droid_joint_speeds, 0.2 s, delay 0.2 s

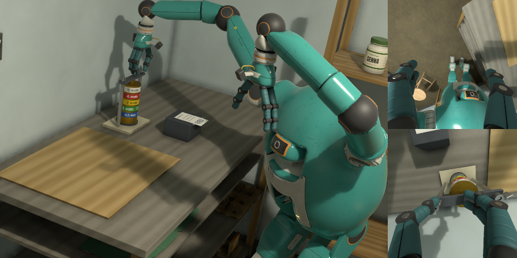R joints 42 132 -56 68 138 -81 -68, 286 -714 1030, 0 -1 -100, 89 46 0, 45, tips 0 -33 146, 12 29 147, -12 29 147. L joints 140 60 -67 90 -57 115 -18, 422 121 1205, 0 0 -100, 0 -100 0, 126, tips 0 75 145, 12 -74 147, -12 -74 147. Torso joints 412. Base. Camera 1445 1256 1774, -55 -74 -39, -83 54 15

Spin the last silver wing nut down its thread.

[-0.13, -0.37, 0.43, -0.62, -0.34, -0.32, -0.32, 0.68, 0.000, 0.007, 0.002, 0.000, 0.000, 0.000, 0.000, 0.000, 0.000, 0.00, 0.01, 0.00, 0.01, 0.00, 0.00, 0.00, 0.00, 0.000, 0.000, 0.000, 0.000, 0.000, 0.000, 0.000, 0.000, 0.000, 0.000, 0.000, 0.000, 0.00]
